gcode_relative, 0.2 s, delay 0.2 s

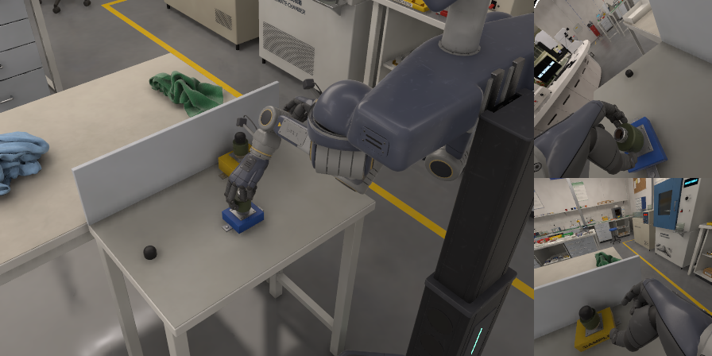R 605 -106 173, 42 58 -70, 81 -59 0, 29, tips 15 16 124, 15 77 125, 7 44 74, -10 40 66, -22 39 59. L 495 127 83, 0 0 -100, 12 -99 0, 52, tips 15 -13 125, 24 -80 126, 6 -80 126, -10 -41 65, -21 -39 59. Base. Camera -431 804 1119, 59 -49 -64, -64 -77 0

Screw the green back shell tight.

T1 G91 G1 X0.1 Y0.4 Z0.0 A0.0 B0.0 C0.0 S29.1
T2 G91 G1 X0.9 Y0.2 Z0.9 A0.2 B0.0 C6.8 S52.0
